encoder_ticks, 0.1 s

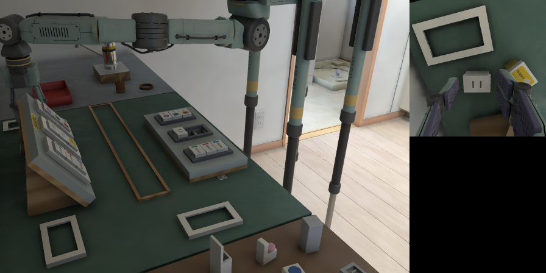R joints -19 100 99 50 -103 -90 -107, 903 -70 63, 0 0 -100, -97 23 0, 56. Torso joints 610. Base. Camera 891 1087 540, -38 -80 -47, -90 43 0
1836,3181,3172,2612,877,1028,834,56,610,0,0,2048

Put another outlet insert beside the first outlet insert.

1838,3177,3173,2608,880,1031,829,56,610,0,0,2048
